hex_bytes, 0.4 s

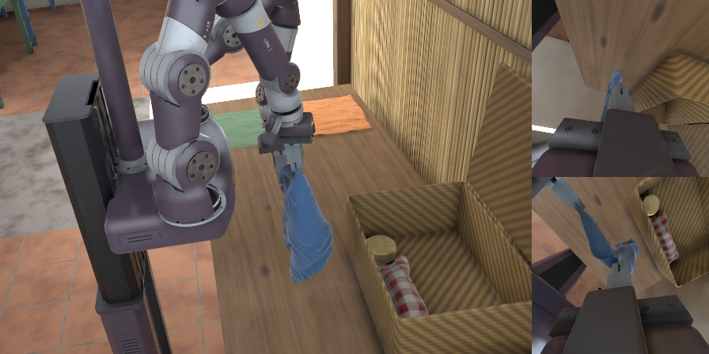R 21 649 1045, 11 99 10, 96 -9 -25, 2. L -16 788 1200, 8 83 -55, 97 5 22, 2. Base. Camera 1011, -4 54 84, 100 8 0

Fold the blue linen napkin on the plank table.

7DC80C89780D7C595AF1587080571262394C88DFFF800800800
